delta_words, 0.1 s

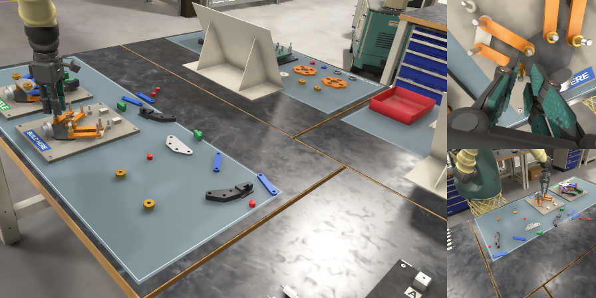R -452 570 1051, 0 100 0, -7 0 -100, 19. Base. Camera 648, 5 54 84, 100 -9 0

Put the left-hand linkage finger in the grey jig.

R right 23 up 25 near 12 tipaway 0 open 37 B500500500
